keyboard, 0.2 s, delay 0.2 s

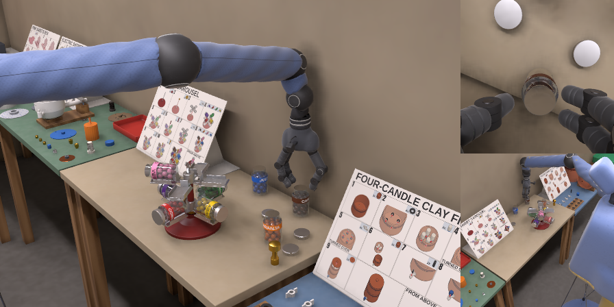R 174 789 1526, 2 100 0, -85 2 53, 52, tips 0 -38 176, 15 37 178, -15 36 178. Base. Camera 899, -2 41 91, 100 5 0

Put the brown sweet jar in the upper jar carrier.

> f6 x1
